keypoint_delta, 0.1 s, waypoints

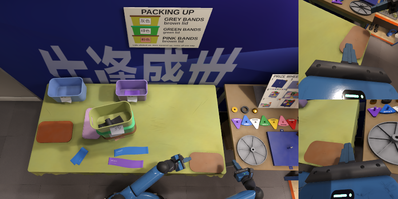R 563 1380 115, -22 55 80, 97 0 26, 0. L 263 1377 137, 81 51 28, 33 0 -95, 0. Base. Camera 2247, 0 93 38, 100 0 0

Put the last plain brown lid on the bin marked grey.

R501528501498500498498501498 L501529499499501501499500501 B501500500
